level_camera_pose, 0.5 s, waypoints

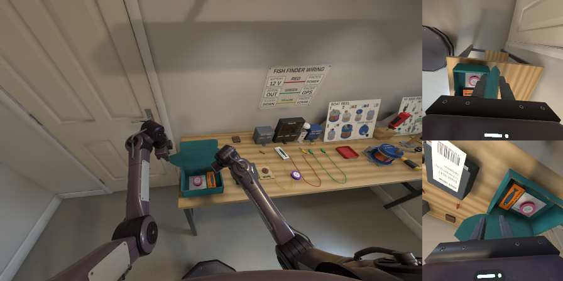R 51 617 434, -4 91 41, -79 22 -58, 30. L -220 558 454, 2 98 19, -19 -18 97, 30. Base. Camera 784, 0 70 71, 100 0 0
R513654359496591541421522442030 L445640363502598519481482597030 B500500500

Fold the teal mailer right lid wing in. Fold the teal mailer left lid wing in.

R522647359495590543448535422030 L446639368506599514488486598030
